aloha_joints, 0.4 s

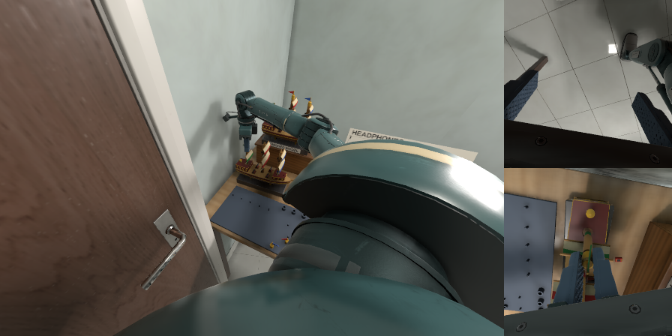R joints 61 57 -50 60 -111 95 139, 510 -518 193, -1 0 -100, 60 -80 -1, 13. L joints 81 132 -135 136 51 -53 15, 76 426 76, -1 1 -100, -1 -100 -1, 110. Torso joints 487. Base. Head -49 41. Camera 85 -63 622, 49 -57 -66, -75 -66 0
[1.416, 2.306, -2.357, 2.379, 0.883, -0.924, 0.269, 1.00, 1.061, 0.998, -0.874, 1.047, -1.929, 1.659, 2.431, 0.12, 0.487, 0.000, 0.000, 0.000, -0.854, 0.722]

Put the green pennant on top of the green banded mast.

[1.417, 2.306, -2.357, 2.380, 0.882, -0.926, 0.270, 1.00, 1.047, 0.993, -0.877, 1.038, -1.930, 1.640, 2.427, 0.09, 0.487, 0.000, 0.000, 0.000, -0.854, 0.722]
